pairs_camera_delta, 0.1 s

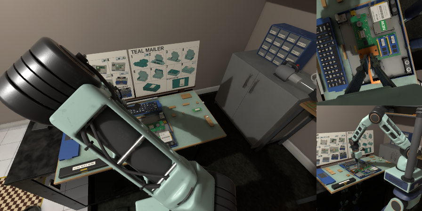R -125 122 755, 26 61 75, 28 69 -67, 7. Base. Camera 686, 0 -69 -72

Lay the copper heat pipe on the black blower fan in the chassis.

position x=+0 y=+3 z=+4 rotation rx=+0.0 ry=-0.1 rz=+0.0 grip=-2
